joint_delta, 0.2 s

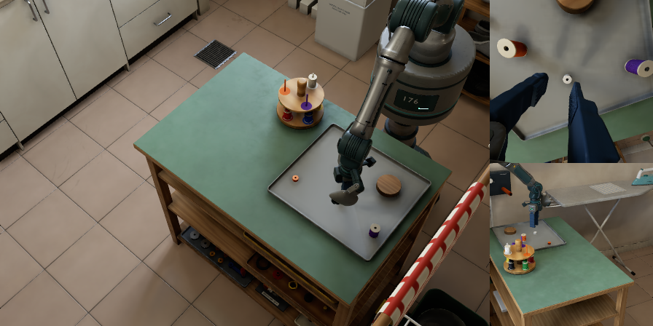R joints 17 52 84 0 44 51, 634 -189 895, -1 0 -100, 93 37 -1, 40. Torso joints 247. Base. Camera 1568 -210 2331, -55 -18 -81, -26 96 -4

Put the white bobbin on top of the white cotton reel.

R500505501502489498500 B500500500
